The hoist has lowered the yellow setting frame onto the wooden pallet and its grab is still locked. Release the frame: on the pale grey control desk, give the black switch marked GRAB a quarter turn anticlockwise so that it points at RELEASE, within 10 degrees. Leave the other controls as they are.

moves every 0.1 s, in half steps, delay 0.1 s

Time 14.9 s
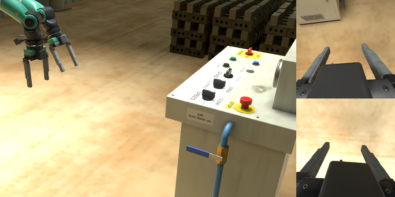C526 R400644574500600500450500413080e357539572 L424643615542588476450500413080e350563658

hold
B502501498
B507504493
B514509486
B522513479
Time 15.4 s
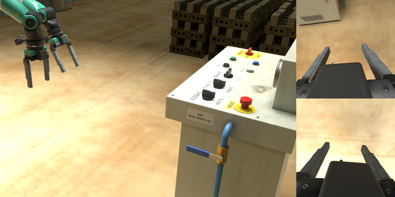C526 R403644572500600500448500415080e359539572 L428643613541588475448500415080e354563657

B529517473
B536520466
B542523460
B548526455
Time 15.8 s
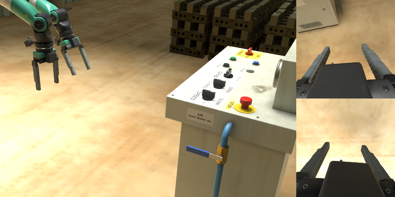C526 R417644563500600500439500421080e372539568 L446643601538588471439500421080e375563654

B552529452
B556531448
B559532445
B561533442
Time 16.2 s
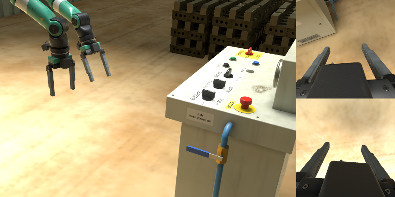C526 R433644550500600500429500430080e391539560 L467643584534588466429500430080e408563644

B563533441
B563533441
B563533441
B561533442
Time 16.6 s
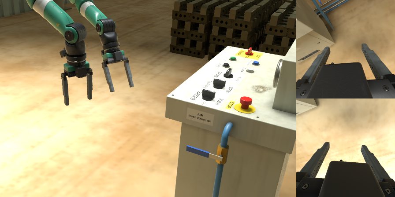C526 R453644528500600500416500445080e411539548 L493643554526588460416500445080e442563628

B559532445
B556530448
B552528451
B546526456
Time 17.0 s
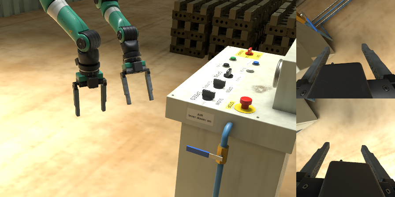C526 R465644508500600500409500459080e427539534 L509643528520588456409500459080e471563607

B541523461
B535520467
B528516473
B521512479
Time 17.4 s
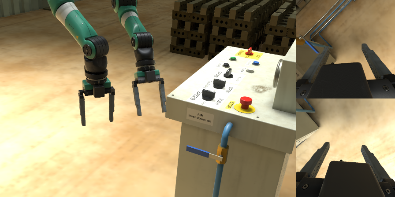C526 R471644495500600500405500467080e436539523 L516643511516588455405500467080e487563592

B513508486
B505503493
hold
hold
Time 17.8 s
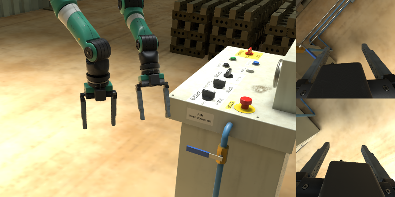C526 R471644493500600500405500469080e438539521 L516643508515588455405500469080e491563588

hold
hold
L523496514499494499500
L548490531500488497500
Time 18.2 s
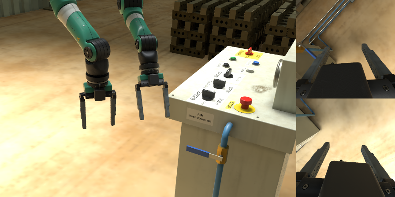C526 R471644493500600500405500469080e438539521 L519643509516588454406500467080e490563589

L575482550499480496500
L592478558497476494500
L600476567497474492500
L602474568497472492500
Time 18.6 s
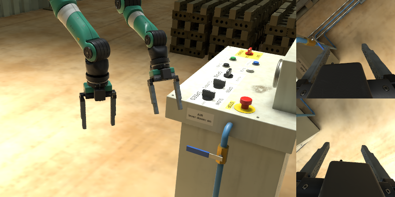C526 R471644493500600500405500469080e438539521 L533639518524586456410502456080e487563593

L600472572500472492500
L600472572500470492500
L599472576500470492500
L596474579499470490500
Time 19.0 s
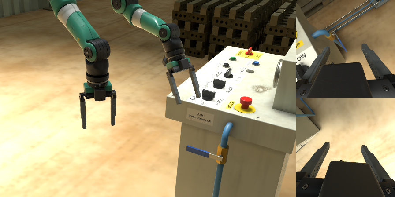C526 R471644493500600500405500469080e438539521 L552634532535585460420505440080e485563592

L593474582497472492500
L592474583499472493500
L590476588499472493500
L586478592499472493500
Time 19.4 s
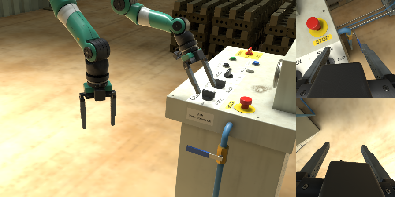C526 R471644493500600500405500469080e438539521 L569629547545582465432507427080e486563589

L581484598499472493500
L576488599499474496500
L572492603499474496500
L569496606499474496500
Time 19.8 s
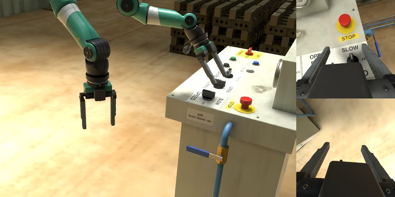C526 R471644493500600500405500469080e438539521 L583627565553580472445507417080e491563587

L564500609499476496500
L558502612499476499500
L554502613499478499500
L549502615497478500500
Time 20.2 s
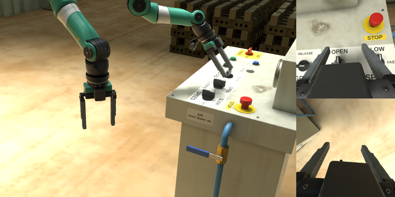C526 R471644493500600500405500469080e438539521 L594627585558579478458506409080e501563589

L545502616497480500500
L541500617499480501500
L535500617497482503500
L530498615496484504500
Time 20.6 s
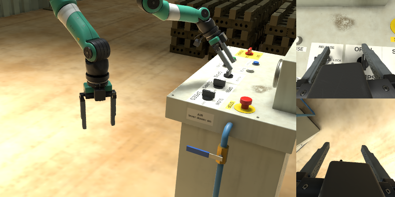C526 R471644493500600500405500469080e438539521 L602627607560578483469503405080e512560596

L523496602496486504500
L516496578499490504500
L508498545500494503500
hold
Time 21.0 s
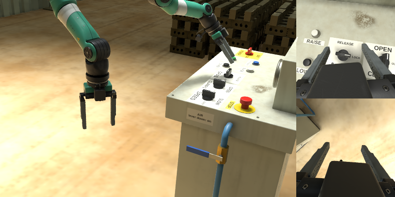C526 R471644493500600500405500469080e438539521 L606626622559579485476500403080e519556604

hold
hold
hold
R500504500 L500504500
R500518500e500518500 L500518500e500518500
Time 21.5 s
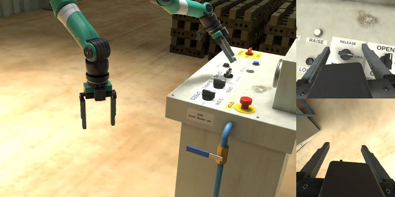C526 R471644493500600500405500469080e438540521 L606627623559580486476501403080e520556604

R500536500e500536500 L500536500e501534501
R500552500e499548501 L500550500e501546501
R500556500e499552501 L500556500e501550501
R501554499e500552500 L500552500e500552500
